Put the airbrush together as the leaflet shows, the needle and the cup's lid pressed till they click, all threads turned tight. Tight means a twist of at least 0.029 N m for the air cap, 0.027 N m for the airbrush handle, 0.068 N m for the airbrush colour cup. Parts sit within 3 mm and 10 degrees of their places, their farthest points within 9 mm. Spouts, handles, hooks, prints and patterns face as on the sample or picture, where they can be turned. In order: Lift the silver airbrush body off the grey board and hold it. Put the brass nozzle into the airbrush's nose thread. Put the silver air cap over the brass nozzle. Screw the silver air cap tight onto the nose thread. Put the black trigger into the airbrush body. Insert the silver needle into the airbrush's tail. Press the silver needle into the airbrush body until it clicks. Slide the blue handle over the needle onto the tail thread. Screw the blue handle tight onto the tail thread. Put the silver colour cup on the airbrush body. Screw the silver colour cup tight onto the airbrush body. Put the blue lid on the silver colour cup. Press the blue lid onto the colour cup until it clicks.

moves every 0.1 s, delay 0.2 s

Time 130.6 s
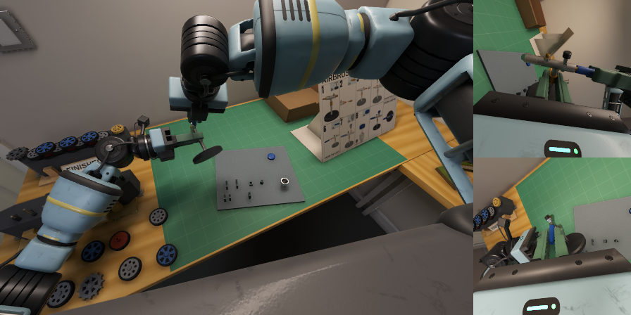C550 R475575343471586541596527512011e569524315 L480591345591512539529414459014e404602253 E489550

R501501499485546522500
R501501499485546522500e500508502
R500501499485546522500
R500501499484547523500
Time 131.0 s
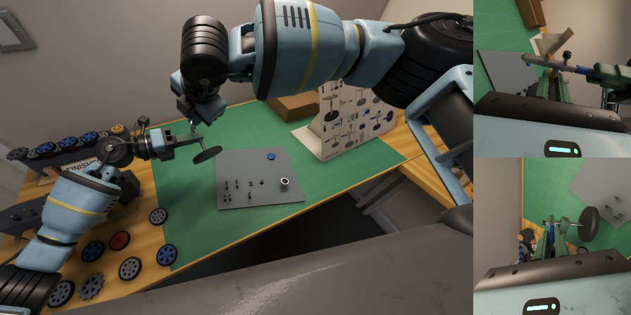C550 R475574343471586541565550442011e569528316 L480591345591512539529414459014e404602253 E489550

R500499500484547522500
R500502499484547522500
R500502499485546522500e499509501
R500501499484547522500
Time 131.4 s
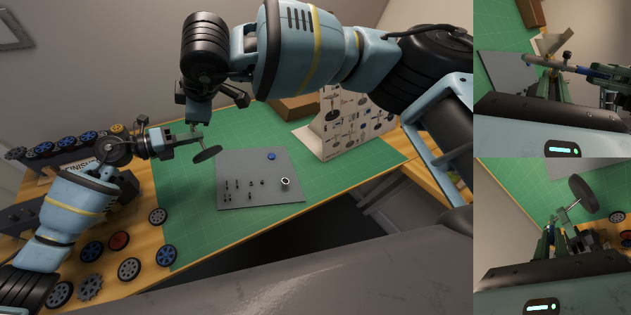C550 R475573343471586541483538409011e569533316 L480590345591512539529414459014e404602253 E489550

R501501499484547522500
R501502499484547522500
R500502499485546522500
R500501499485546522500
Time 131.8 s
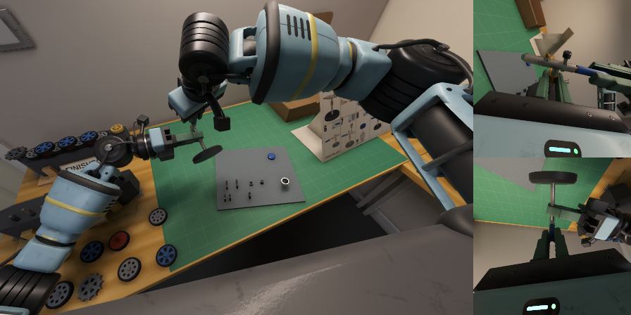C550 R475574343471586541419501441011e568538317 L480590345591512539529414458014e404602253 E489550

R500501499484547522500
R500501499484547522500
R500502499484547522500e497513500
R500502499485546522500
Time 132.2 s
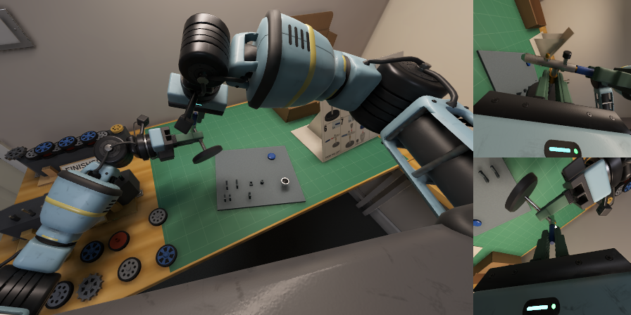C550 R475573343471586542407464510011e567544317 L480590345591512539529414458014e404602252 E489550

R500501499485545521500
R500501499487539518500
R500502499490530514500
R500502499494516508500
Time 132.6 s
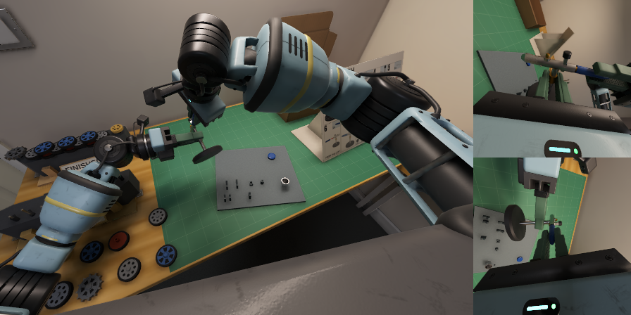C550 R475573343471586542452449571011e565550317 L480590345591512539529414458014e404602252 E489550

R500501499498505502500
R500501499
hold
R500502499500498499507
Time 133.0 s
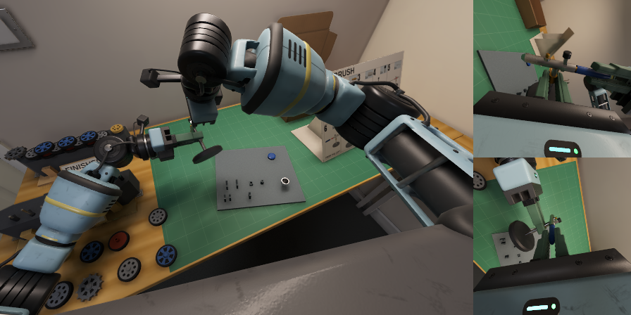C550 R475573343471586542474451583011e565551316 L480590345591512539529414458014e404602252 E489550

R500501499504488494500
R500501499508476488500
R500499499511466483500
R500500500514459480500
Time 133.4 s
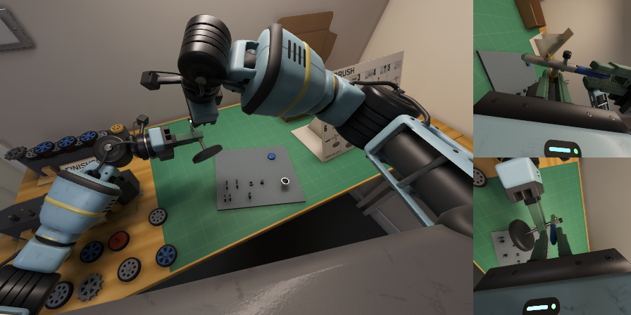C550 R475574343471586541466450580018e565551317 L480589345591512539529414459014e404602252 E489550

R500499500515455479500e506482500 L500499499
R501499500515454478500
R500499499515454478500
R500501499515455478500
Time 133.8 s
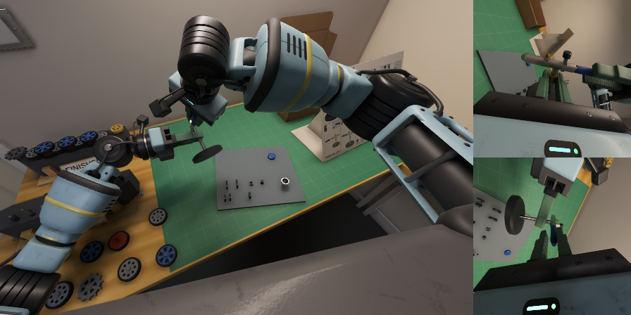C550 R475574343471586542413458525018e567543317 L479590345591512539529414459014e404602252 E489550

R500499500515455479500
R500499500515455479500
R500499500515454478500
R500499499515455478500
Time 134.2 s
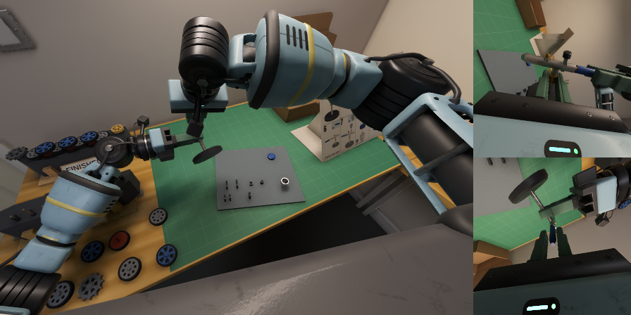C550 R475575343471586541411492455018e568538317 L480590345591512539529413459014e404602252 E489550

R500499499515455478500e501486499
R500500500515454478500
R501500500515455479500
R500499500515455479500
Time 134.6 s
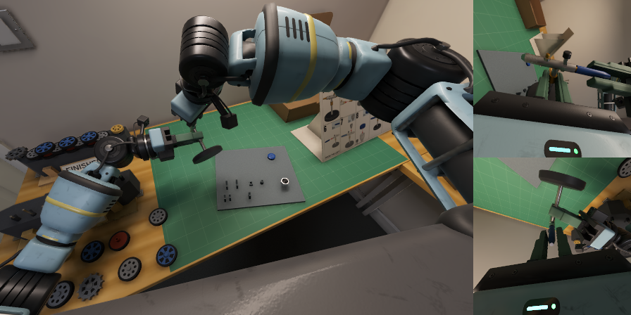C550 R475574343471586542463530412018e568533316 L480590345591512539529413459014e404602252 E489550

R500499499515455478500
R500500499515454478500e500488498
R500500499515454478500
R500499500515455478500
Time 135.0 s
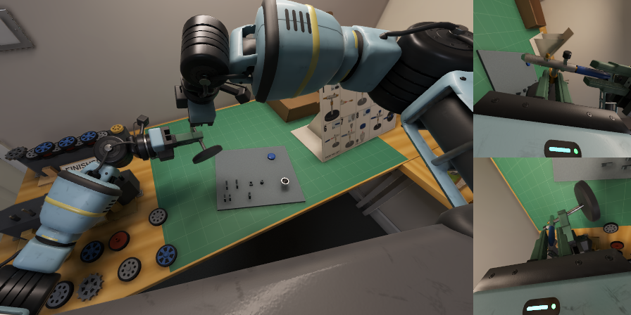C550 R475574343471586542538550422018e569528316 L480590345591512539529414459014e404602252 E489550

R500500500515455478500
R500499499515455478500
R500500499515454478500
R500500499515455479500e499491498
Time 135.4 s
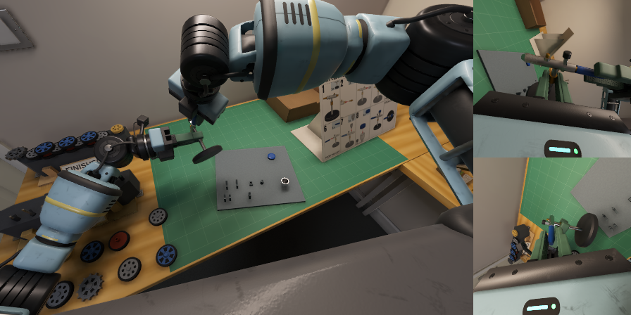C550 R475574343471586542585543471018e569525315 L480590345591512539529414459014e404602252 E489550

R500499500515455478500
R500499500515455478500
R500499500515454478500
R501500500515456479500
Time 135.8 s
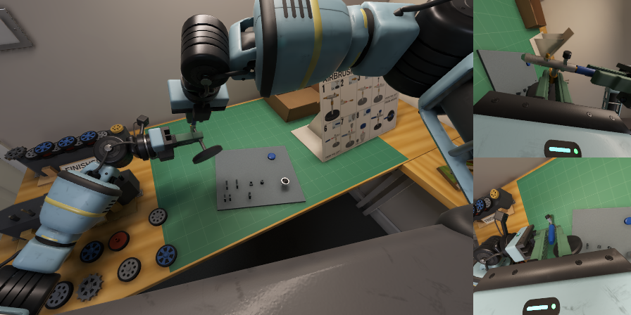C550 R475574343471586541587505549018e568521314 L480590345591512539529413459014e404602252 E489550

R500500500513462482500e499492498
R500500499509471486500
R500499499505484492500
R500500500502495497500
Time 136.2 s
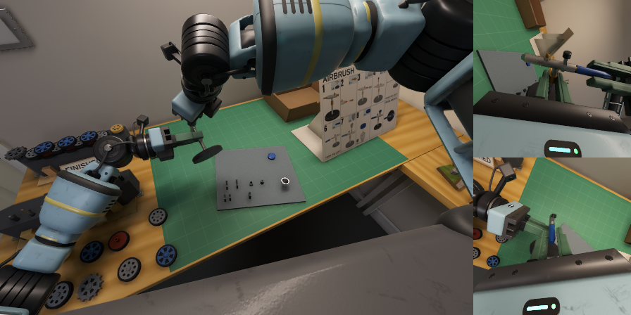C550 R475574343471586541540472587018e568518313 L480590345591512539529414459014e404602252 E489550

R500500500
hold
hold
hold
R500499499496511506491
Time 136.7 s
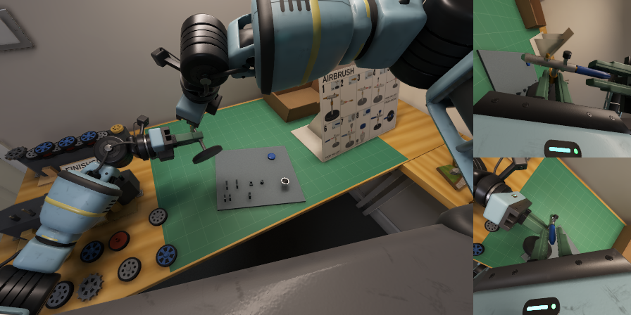C550 R475574343471586541531467589018e568518313 L480590345591512539529414459014e404602252 E489550

R500499499492524512500
R500500500489535516500
R500500500486542520500
R500500500485545522500
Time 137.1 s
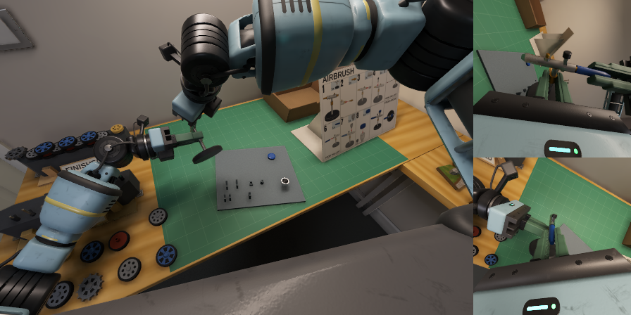C550 R475574343471586542561483577011e568519314 L480590345591512539529414459014e404602252 E489550

R501500500485545522500
R501500499485545522500e501504501
R500500500485546522500
R500500500485545521500
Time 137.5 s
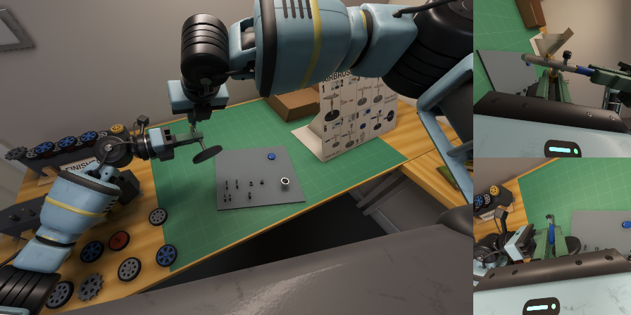C550 R475574343471586541594518529011e569522314 L480590345591512539529414459014e404602252 E489550

R500501500484545521500
R501500500485546522500
R501500499485545522500
R501500499485545522500
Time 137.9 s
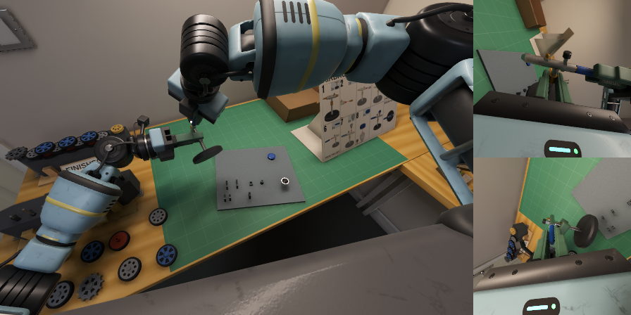C550 R475574343471586541572548450011e569526315 L480590345591512539529413459014e404602252 E489550

R500501499485546521500
R500501500485546521500
R500501500485545522500e501507501
R501500500485545522500
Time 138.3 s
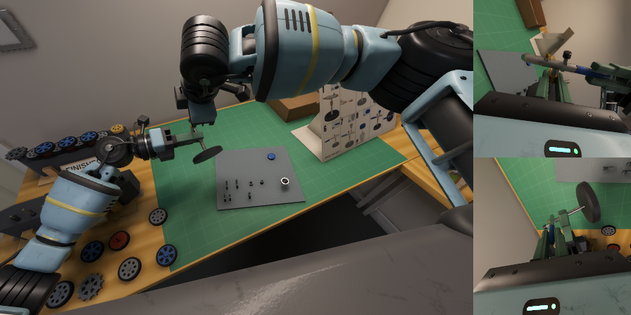C550 R475574343471586542506545411011e569531316 L480590345591512539529414459014e404602253 E489550

R501500499485545521500
R500501499485546521500
R500501499485546522500
R500501499485545522500
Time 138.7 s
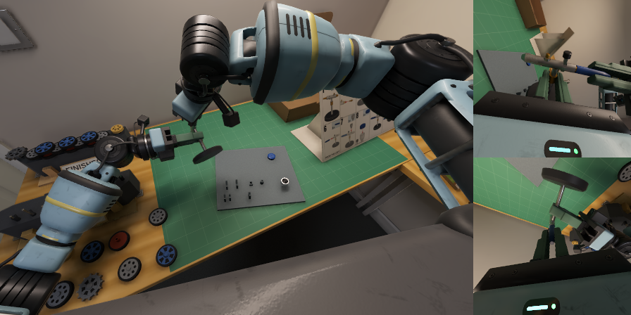C550 R475574343471586542436514425011e568535317 L480590345591512539529414458014e404602253 E489550

R501501499485545521500
R500501499485545521500
R500501499485545521500
R500501499485545522500e498511500
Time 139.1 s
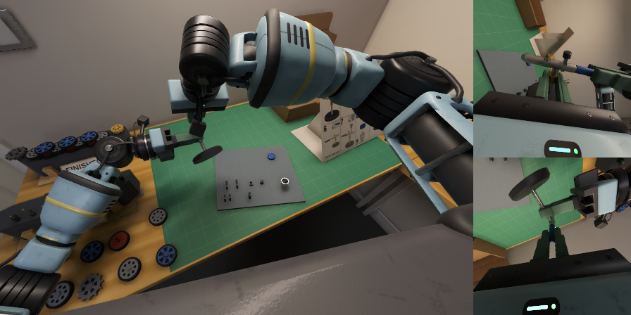C550 R475574343471586542404475484011e567541317 L480590345591512539529414458014e404602252 E489550

R500501499485545522500
R500501499484545521500
R500501499485544521500
R500501499487538518500
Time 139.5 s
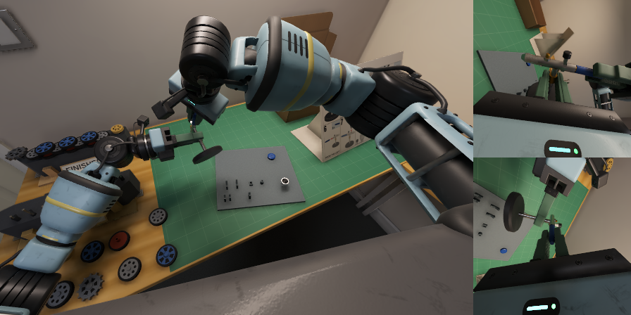C550 R475574343470586542425452545011e567545317 L480590345591512539529414458014e404602252 E489550

R500501499491527512507
R500501499498505502500
R500501499506482491500
R500499500512465483500
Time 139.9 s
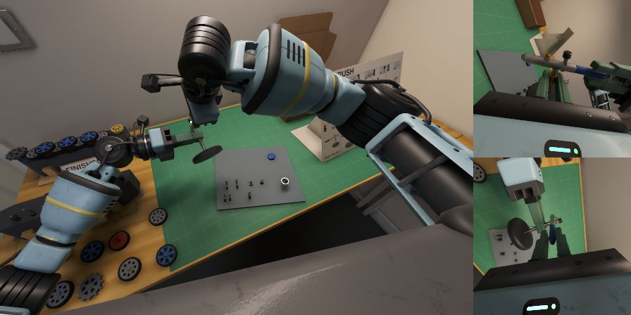C550 R475575343471586541464450579018e565551317 L479590345591512539529414459014e404602252 E489550

R500499500514457479500
R500499500515455478500
R500499499515453478500e505482500
R500499499515453478500
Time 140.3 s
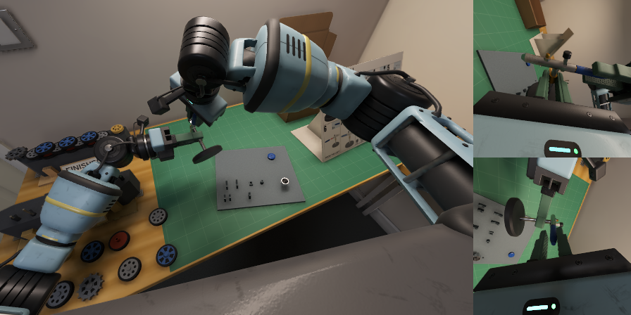C550 R475575343471586542415457531018e566545317 L480590345591512539529414459014e404602252 E489550

R500499500516453478500
R500500500515453478500
R500499499515454478500
R500500500516454478500
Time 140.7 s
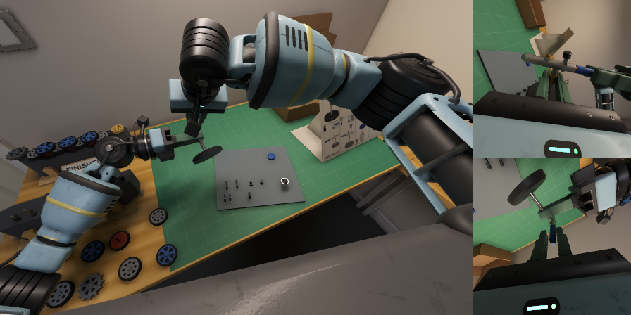C550 R475575343471586541410489458018e568539317 L480591345591512539529413459014e404602252 E489550

R500500499515453478500
R500499499515453478500
R500499500516454478500e500486499
R500499500516454478500
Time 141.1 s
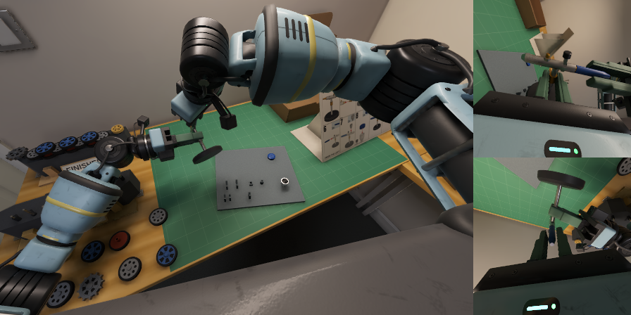C550 R475575343471586541462529412018e568534317 L480590345591512539529414459014e404602253 E489550

R501500499515454478500
R500498499515453478500
R500500500515453477500
R500500500516453477500e499487497
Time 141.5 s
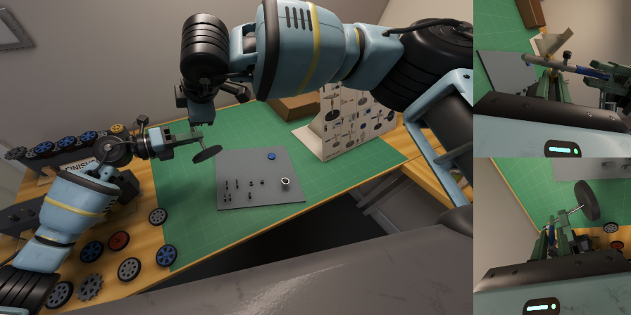C550 R475574343471586541537550422018e569528316 L480589345591512539529414459014e404602252 E489550

R500500499516453478500
R500499499515453478500
R501501500515454477500
R499499500516453478500
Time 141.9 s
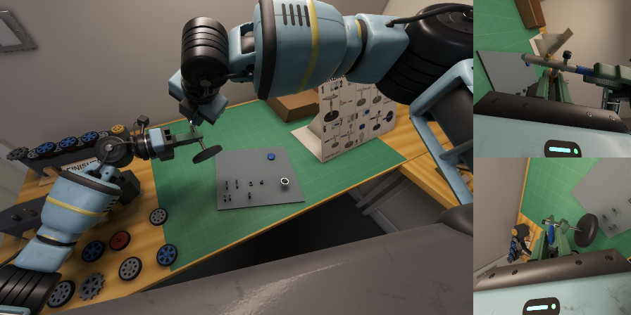C550 R475575343471586541590539481018e569525315 L479591345591512539529413459014e404602253 E489550

R500500499515454478500
R500499499515454478500
R500499500516454478500
R500500500516453478500e499489498
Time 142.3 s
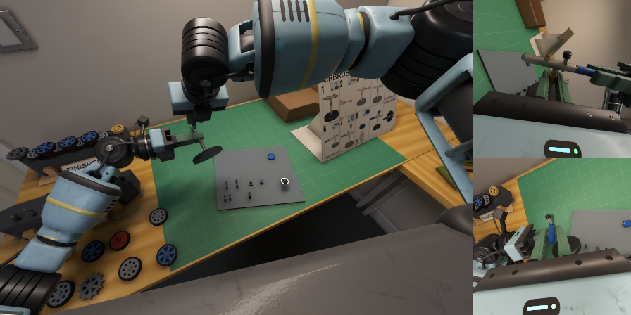C550 R475575343471586541585504553018e568522315 L480591345591512539529413459014e404602253 E489550

R500500500515455478500
R500500499513461481500
R500498499510470486500
R501500500506484492500
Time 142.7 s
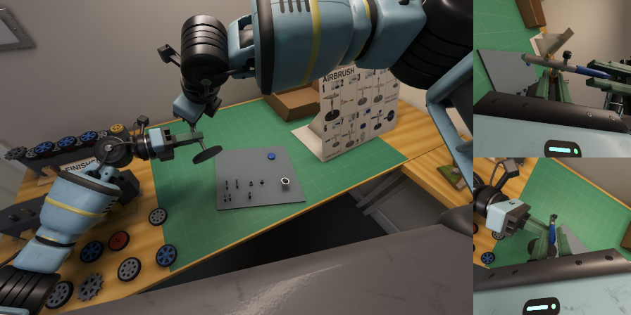C550 R475574343471586541531468589018e568518313 L480590345591512539529414459014e404602252 E489550

R500500500502495497500
hold
hold
R500499499496512506491
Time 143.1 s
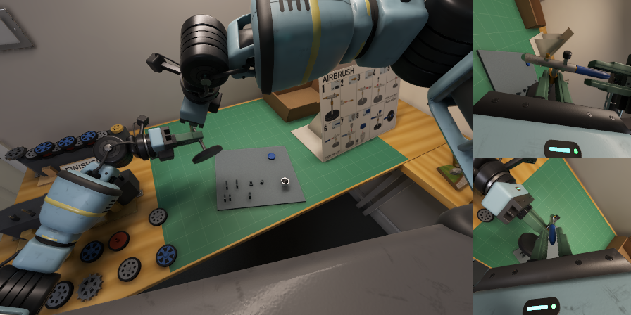C550 R475574343471586541515461591018e568517313 L480590345591512539529414459014e404602252 E489550

R500499499492525512500
R500500499488536517500
R500500500486543521500
R501501500485546522500
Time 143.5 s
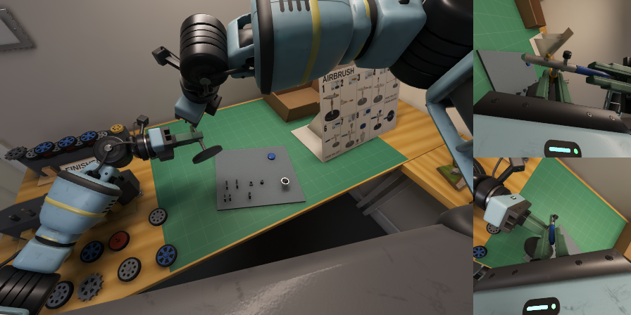C550 R475574343471586542550476584011e568519313 L480590345591512539529414458014e404602252 E489550

R501500500484547523500
R501500500484547523500e502504501
R500500500485547523500
R500500499485546522500
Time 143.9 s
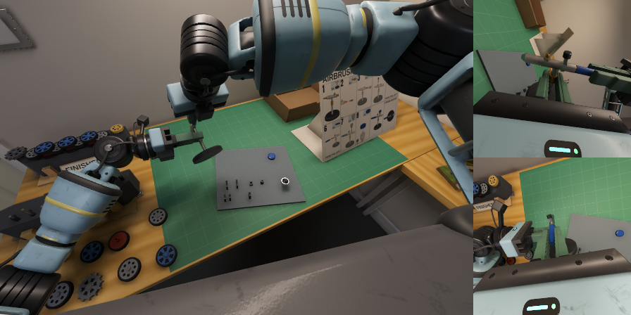C550 R475574343471586541593517531011e569522314 L480590345591512539529414459014e404602252 E489550

R500501499484546522500
R501500500484547522500
R501500500485547522500
R501500500485547522500
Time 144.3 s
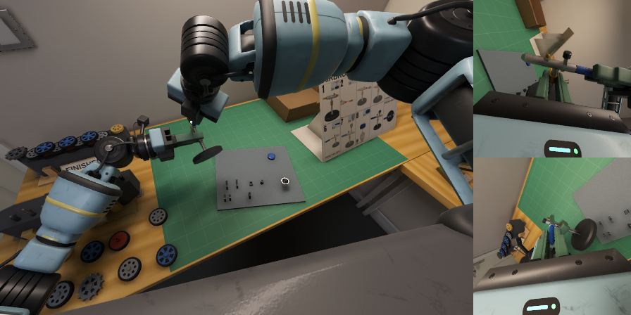C550 R475574343471586541584544468011e569525315 L480590345591512539529414459014e404602252 E489550

R500500500484547522500
R500501499484547522500
R500501499485546522500e500507501
R501501499485546522500
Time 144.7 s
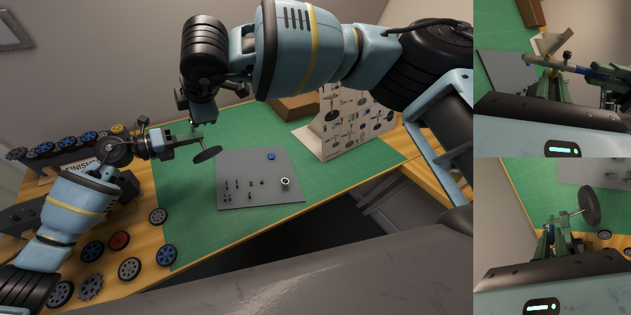C550 R475574343471586541523548415011e569529316 L480590345591512539529413459014e404602253 E489550

R501500499484547522500
R501501499484547522500
R500500500485546522500
R500501499484547522500
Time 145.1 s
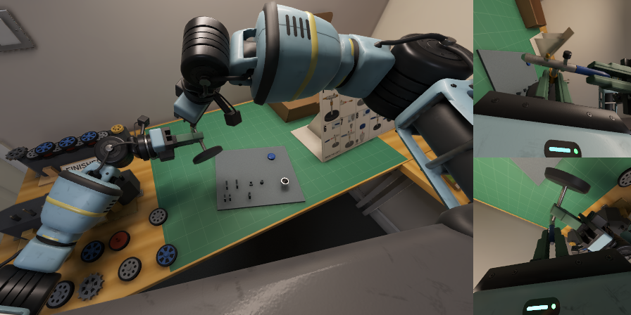C550 R475575343470586541448522417011e569534317 L480590345591512539529414459014e404602253 E489550

R500501499484547522500
R500501499484547522500
R500501499484547522500e497510501
R500501499484546522500
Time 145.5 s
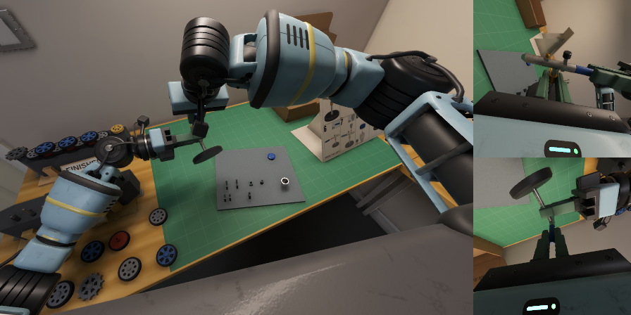C550 R475575343470586542405476481011e568541317 L480590345591512539529414459014e404602252 E489550

R501500499484546522500
R500500499484547522500
R500501499485545521500
R500501499487538518500
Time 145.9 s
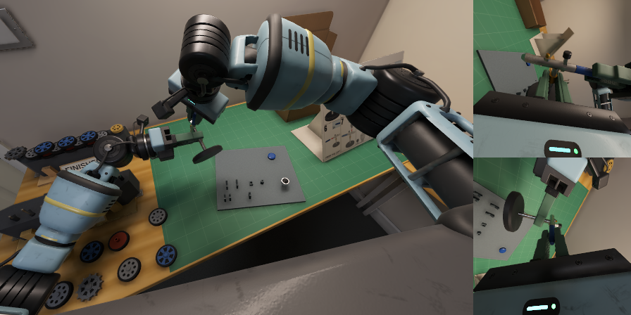C550 R475574343471586542430451552011e566546317 L480590345591512539529414459014e404602252 E489550

R500501499490528513507
R500501499498505502500
R500501499506482491500
R500499500511466484500
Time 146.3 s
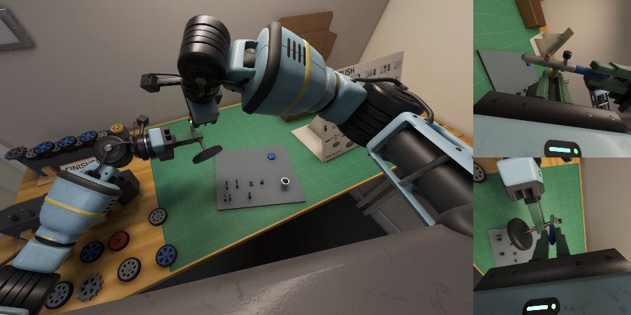C550 R475574343471586541464450578018e565550317 L480589345591512539529414459014e404602252 E489550

R500499500514457479500e505482500
R500499500515454478500
R500499499515454478500
R500501499515453478500
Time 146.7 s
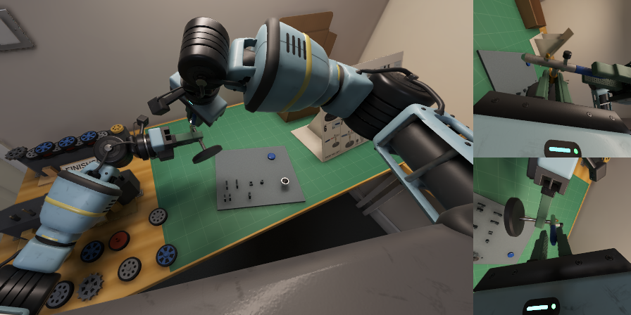C550 R475575343471586541415457531018e567544317 L479590345591512539529414459014e404602253 E489550

R500499499515453478500
R501499500516453478500
R500499500516453478500
R500499500516454478500
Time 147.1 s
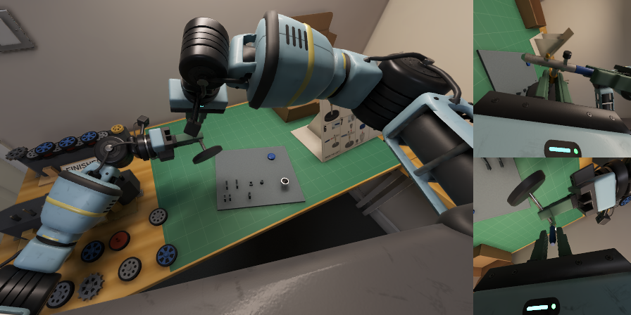C550 R475575343471586541410489458018e568539317 L480590345591512539529413459014e404602252 E489550

R500500499516454477500e501485499
R500500499515454478500
R500499500515453477500
R500498500515453478500
